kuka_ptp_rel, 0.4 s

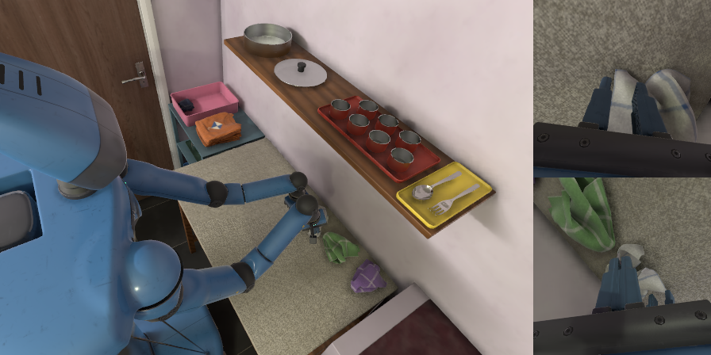R joints -10 35 90 -5 -104 -60, 675 -131 130, 37 -2 -93, -86 37 -35, 2. L joints -18 51 46 -3 -90 -72, 706 22 43, 14 1 -99, 99 1 14, 28. Torso joints 596. Base. Camera 106 -534 1147, 40 53 -75, 84 -53 7

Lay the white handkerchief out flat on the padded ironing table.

R: PTP_REL {A1 0.06, A2 0.02, A3 -0.09, A4 0.05, A5 0.06, A6 -0.03}
R: GRIP(0.8)
L: PTP_REL {A1 -0.01, A2 0.24, A3 -1.34, A4 0.08, A5 1.01, A6 -0.33}
